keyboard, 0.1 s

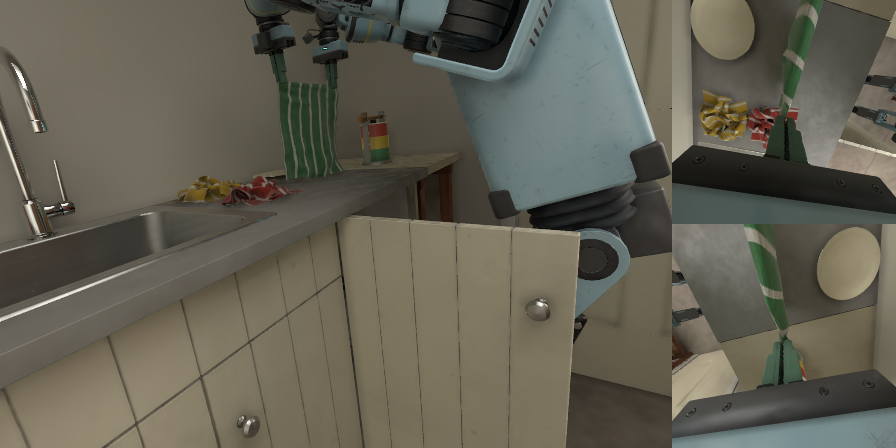R 5 -135 1232, -2 100 -1, -82 -1 58, 3. L -134 -145 1034, 5 100 8, 83 0 -56, 3. Base. Camera 1064, -3 26 96, 99 12 0

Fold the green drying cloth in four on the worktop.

R> x3 L> f1 z3
